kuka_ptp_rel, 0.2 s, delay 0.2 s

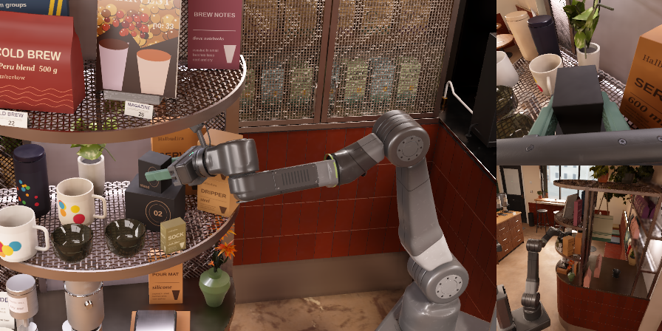R joints -50 29 65 -59 45 70, 624 412 1404, 90 13 -42, 15 -99 0, 49. Torso joints 541. Camera -358 1574 2292, 47 -73 -50, -83 -56 4

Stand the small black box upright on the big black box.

PTP_REL {A1 0.03, A2 -0.05, A3 0.03, A4 0.03, A5 -0.02, A6 -0.04}
GRIP(69.5)
